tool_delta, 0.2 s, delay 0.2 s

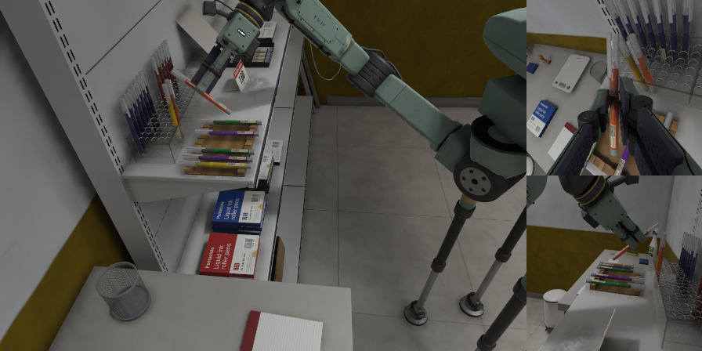R -149 365 680, -62 59 -51, -31 41 85, 11. Base. Camera 728, -5 68 74, 100 7 0

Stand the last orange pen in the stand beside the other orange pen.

R532514495505537473497 B500500500
